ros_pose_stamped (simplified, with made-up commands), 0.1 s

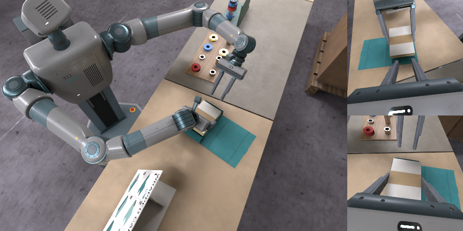R 581 342 945, -13 58 -80, 98 22 0, 105. L 545 459 972, 15 -63 -77, -97 -23 0, 45. Base. Camera 887 -32 1855, -39 26 -88, 62 78 -4
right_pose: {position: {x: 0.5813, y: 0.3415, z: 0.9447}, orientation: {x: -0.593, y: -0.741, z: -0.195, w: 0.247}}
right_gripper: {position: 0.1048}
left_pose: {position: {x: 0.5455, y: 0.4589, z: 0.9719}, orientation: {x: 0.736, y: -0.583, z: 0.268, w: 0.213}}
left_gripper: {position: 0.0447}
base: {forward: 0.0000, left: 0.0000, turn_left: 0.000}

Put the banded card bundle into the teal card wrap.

right_pose: {position: {x: 0.5803, y: 0.3421, z: 0.9312}, orientation: {x: -0.590, y: -0.738, z: -0.204, w: 0.256}}
right_gripper: {position: 0.0987}
left_pose: {position: {x: 0.5455, y: 0.4586, z: 0.9721}, orientation: {x: 0.736, y: -0.583, z: 0.268, w: 0.213}}
base: {forward: 0.0000, left: -0.0001, turn_left: 0.000}
